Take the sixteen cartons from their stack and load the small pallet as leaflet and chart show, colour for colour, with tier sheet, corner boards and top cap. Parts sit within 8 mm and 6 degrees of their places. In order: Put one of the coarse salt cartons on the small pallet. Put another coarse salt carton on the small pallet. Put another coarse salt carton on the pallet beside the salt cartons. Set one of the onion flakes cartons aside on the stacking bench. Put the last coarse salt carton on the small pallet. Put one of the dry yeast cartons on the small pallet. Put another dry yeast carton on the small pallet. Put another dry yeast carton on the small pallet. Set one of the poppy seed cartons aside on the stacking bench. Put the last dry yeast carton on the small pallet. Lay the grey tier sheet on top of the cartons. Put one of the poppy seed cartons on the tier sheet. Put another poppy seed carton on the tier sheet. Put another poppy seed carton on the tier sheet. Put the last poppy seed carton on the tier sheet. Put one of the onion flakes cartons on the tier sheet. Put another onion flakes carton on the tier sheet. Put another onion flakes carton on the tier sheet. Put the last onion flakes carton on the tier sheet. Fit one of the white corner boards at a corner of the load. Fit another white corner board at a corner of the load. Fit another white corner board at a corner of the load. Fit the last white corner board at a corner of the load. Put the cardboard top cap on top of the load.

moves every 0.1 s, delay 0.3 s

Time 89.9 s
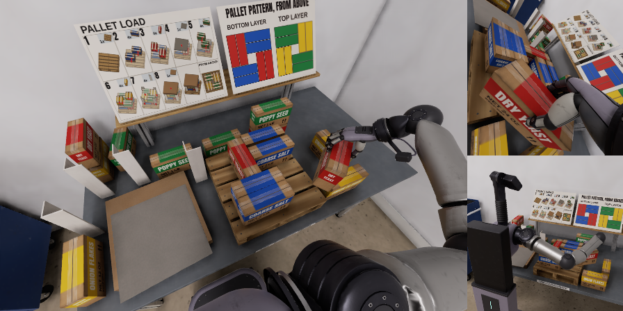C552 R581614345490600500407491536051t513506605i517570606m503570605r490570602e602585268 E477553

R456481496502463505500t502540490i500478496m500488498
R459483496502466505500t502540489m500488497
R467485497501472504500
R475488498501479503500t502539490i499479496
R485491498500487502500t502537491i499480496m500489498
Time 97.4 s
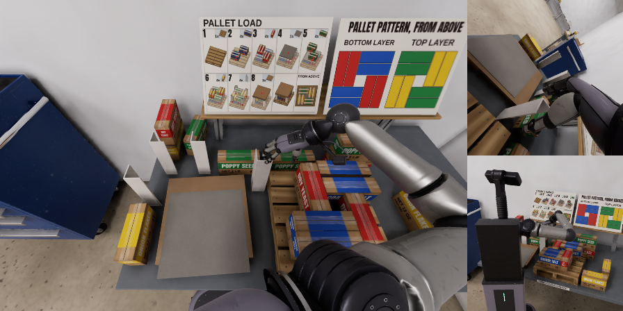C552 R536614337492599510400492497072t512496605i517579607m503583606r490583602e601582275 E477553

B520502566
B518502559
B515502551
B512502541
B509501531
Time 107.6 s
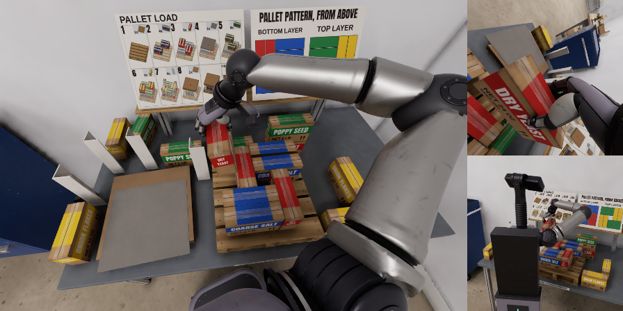C552 R489592346515595528403519487051t513507605i518570605m504571605r490571602e572541307 E477553

hold
R498510498
R498525497
R498543497499500499500
R497555498498501499500
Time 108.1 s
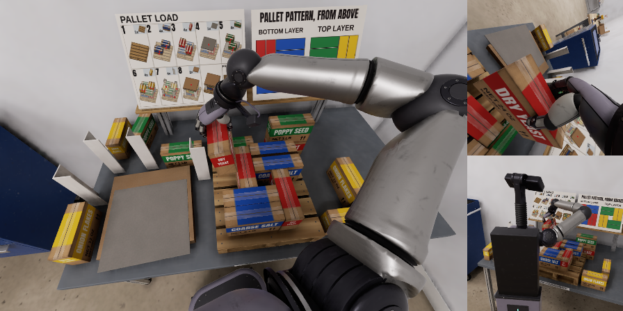C552 R489592346515595528403519488051t513507605i518570605m504571605r490571602e571541307 E477553

R497560498
R498562498498500499500e491519514
R499562498
R501560498
R503552496t501530495i499483498m499490498
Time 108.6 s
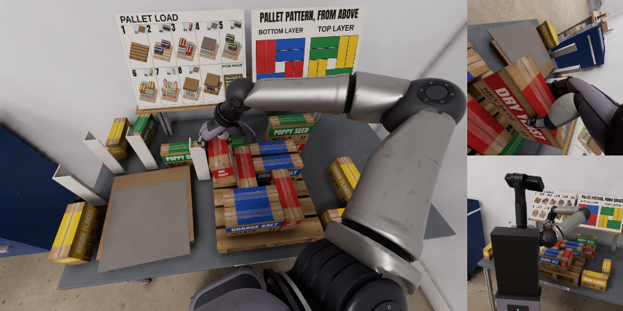C552 R488611346516595526403520488051t513507605i518570605m504571605r490571602e569546311 E477553

R506541494
R507528493
R507518493t500531494i500482498
R505509495t500535491i500479496m501488497r500495500
Rt500538490i500477496m501487497
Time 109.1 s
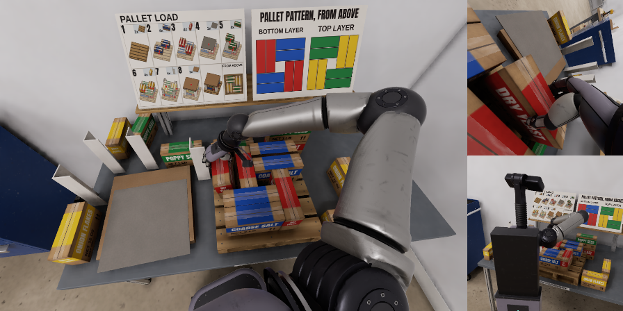C552 R490634345516596525403520487051t514507605i517571605m503571605r490571602e566552315 E477553

Rt500539489i500476495
R500498497
Rt500538490i500477496
Rt500535491i499479496m500488497
R500499498t500519498i500489499m500494499r500498500
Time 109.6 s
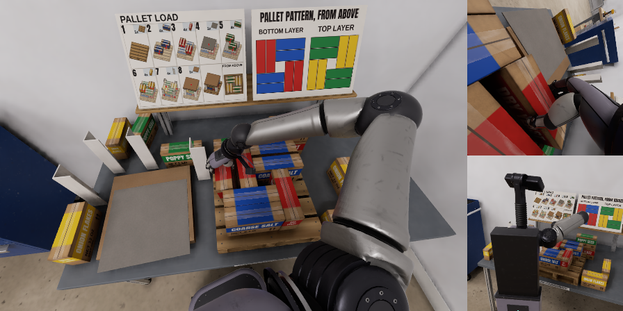C552 R491638344516596525403519487051t513507605i518570605m503570605r489571602e566553315 E477553

R499498499t501500500i501500500m500499500r500499500
R498491499t500499500i500501500m500501500r500502500
R497481499t500498500i500503500m500503500r500503500
R495465498t500498500i500504500m500504500r500505500
R495451498t500493499i500508500m500508500r500508500e510487490
R498442501500502501500t499489499i500510500m501510500r500510500e514487487
R506441506500506501500t499493500i500507500m501507500r500507500e519489484
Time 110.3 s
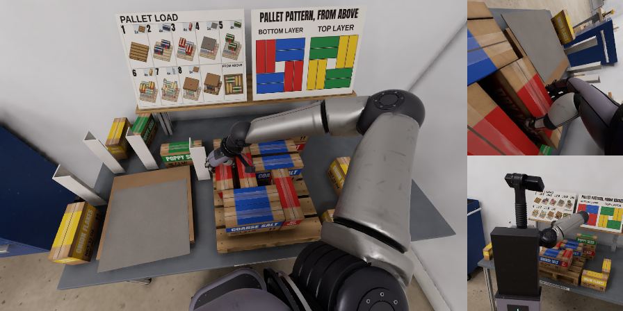C552 R491633344516595525403520487058t513502605i518573605m503573605r489574603e566551314 E477553

R518451514500513503500t500498500
R532467524499522504500
R545482533499530506500t500502500
R554492540498536507500
R559497544498539508500
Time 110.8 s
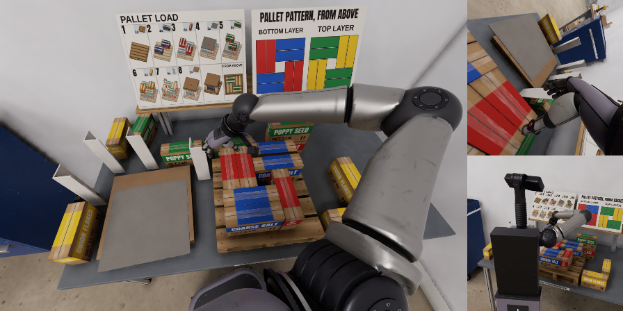C552 R495613348516596523401517499075t513495604i518583605m504582605r489583603e574548308 E477553

R560499545498540508500e527522482
R561500546499541508500
R562500546499541508500
R562500546499541508500
R562499546499541508500
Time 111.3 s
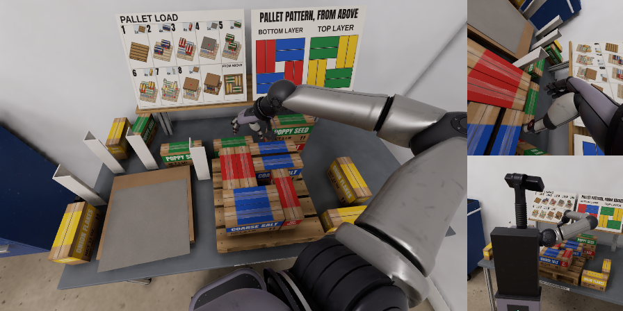C552 R517611365514598512413507549074t513496604i518583605m504582605r489583603e586555300 E477553

R562499546499541508500
R562499546499541508500
R560501543499539507500
R554505540499535506500
R543512531499528505500
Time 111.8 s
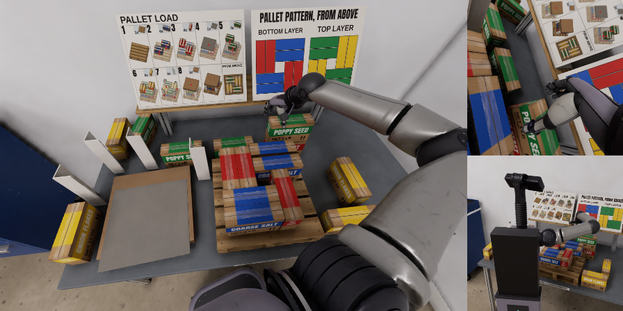C552 R542611384507600503453501588074t513496604i518583605m504582605r489583603e588558298 E477553

R528522521500519503500
R514523511
R505516504
hold
hold
